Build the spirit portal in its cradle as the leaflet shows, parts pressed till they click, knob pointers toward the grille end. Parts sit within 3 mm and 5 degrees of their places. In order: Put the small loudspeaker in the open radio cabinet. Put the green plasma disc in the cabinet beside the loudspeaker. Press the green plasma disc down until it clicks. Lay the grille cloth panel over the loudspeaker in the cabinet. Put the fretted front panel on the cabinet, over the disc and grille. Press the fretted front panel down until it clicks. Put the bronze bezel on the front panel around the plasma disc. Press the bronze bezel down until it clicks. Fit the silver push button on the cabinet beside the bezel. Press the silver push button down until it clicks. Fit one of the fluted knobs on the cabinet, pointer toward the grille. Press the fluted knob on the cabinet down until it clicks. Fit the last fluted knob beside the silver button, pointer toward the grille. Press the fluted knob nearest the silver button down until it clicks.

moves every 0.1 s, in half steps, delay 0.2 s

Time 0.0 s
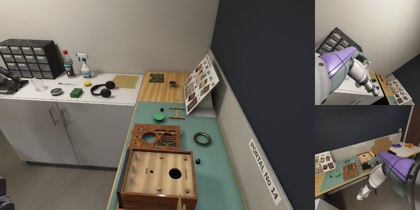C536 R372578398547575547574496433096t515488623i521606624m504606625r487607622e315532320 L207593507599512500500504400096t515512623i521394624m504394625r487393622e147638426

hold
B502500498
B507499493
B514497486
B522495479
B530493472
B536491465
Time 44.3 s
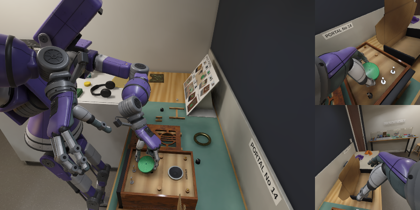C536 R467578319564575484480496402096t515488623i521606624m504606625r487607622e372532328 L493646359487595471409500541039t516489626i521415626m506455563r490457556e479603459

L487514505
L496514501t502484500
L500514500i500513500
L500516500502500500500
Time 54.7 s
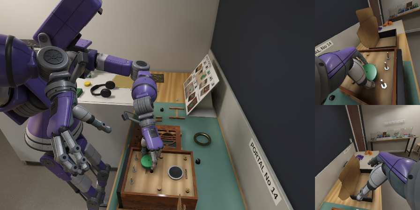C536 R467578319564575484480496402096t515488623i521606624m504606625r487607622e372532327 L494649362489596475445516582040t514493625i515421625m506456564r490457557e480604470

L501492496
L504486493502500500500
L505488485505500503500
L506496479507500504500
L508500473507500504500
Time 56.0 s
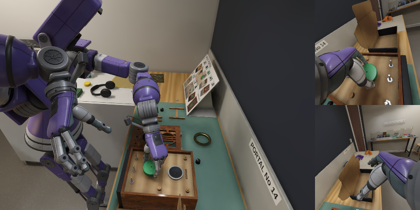C536 R467578319564575484480496402096t515488623i521606624m504606625r487607622e372532327 L497647354485597483445506583040t513493625i515421625m506455563r490457556e479600456

hold
L500502500
L502506500
L502508500500500502500
L500506500
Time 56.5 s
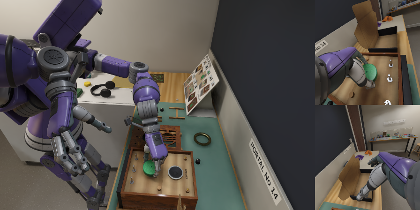C536 R467578319564575484480496402096t515488623i521606624m504606625r487607622e372532327 L497648354485597483445506583040t513493625i515421625m506455563r490457556e479600456

L500506500
L500506500
L500506500
L500504500
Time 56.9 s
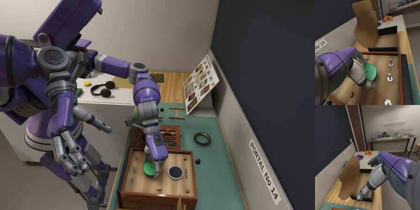C536 R467578319564575484480496402096t515488623i521606624m504606625r487607622e372532327 L497649354484597483445505583040t513493625i515421625m506455563r490457556e478601456

L500506500
L500508500
L500500500
hold
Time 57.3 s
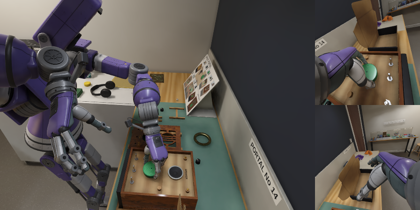C536 R467578319564575484480496402096t515488623i521606624m504606625r487607622e372532327 L497650354484597483445506583040t514493625i515421625m506455563r490457556e478601456

hold
Lt501471496m500500499
hold
hold
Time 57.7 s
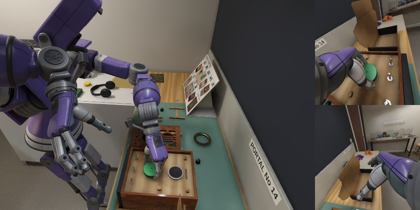C536 R467578319564575484480496402096t515488623i521606624m504606625r487607622e372532327 L497650354484597483445505583040t513493625i515421625m506455563r490457556e478601456

hold
L502500502
L502504502
L502506500
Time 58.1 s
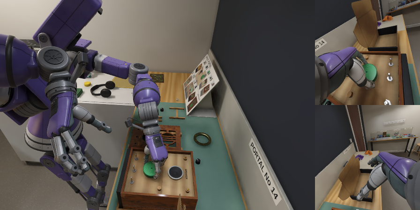C536 R467578319564575484480496402096t515488623i521606624m504606625r487607622e372532327 L497650354484597483445505583040t513493625i515421625m506455563r490457556e478601456

L500508500
hold
hold
L500500500
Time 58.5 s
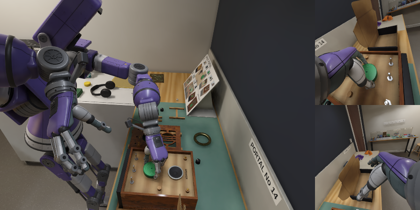C536 R467578319564575484480496402096t515488623i521606624m504606625r487607622e372532327 L497650354484597483445505583040t513493625i515421625m506455563r490457556e478602456

hold
L500500500
hold
Lt501477498i502522496
Lt501491500i501509499
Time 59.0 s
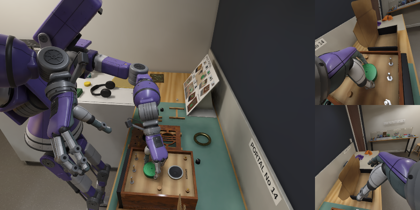C536 R467578319564575484480496402096t515488623i521606624m504606625r487607622e372532327 L497650354484597483445505583040t512493625i515421625m506455563r490457556e478602456

Lt500501500i500499500
Lt500501500i500499500
Lt500502500i500499500
Lt500502500i500498500
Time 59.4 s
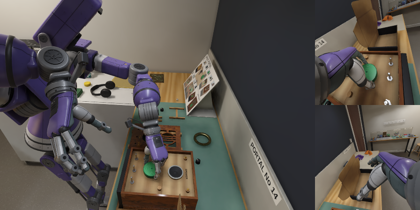C536 R467578319564575484480496402096t515488623i521606624m504606625r487607622e372532327 L497650354484597483445505583042t512495625i516419625m506455563r490457556e478602456

Lt500504500i500497500
hold
Lt500503500
L500494502t500501500
L499486506
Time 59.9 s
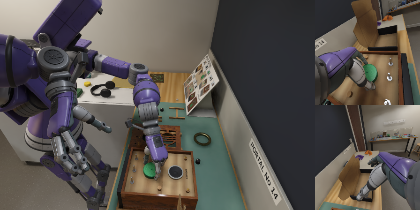C536 R467578319564575484480496402096t515488623i521606624m504606625r487607622e372532327 L497650354484597483445505583048t512499625i515416625m506455563r490457556e478602456

L496484518t501498500i500496500m500501504r500501503
L494488529t502497500m500501506r500502506
L493492533t502496500m500500506r500502507
L494494529m500500506r500501505
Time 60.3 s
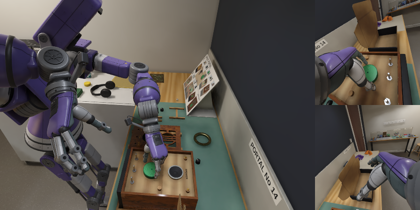C536 R467578318564575484480496402096t515488623i521606624m504606625r487607622e372532327 L497648355484597483445506583049t513499625i515415625m506456563r490457557e479601458

L496498518m500500506r500501504
hold
hold
hold
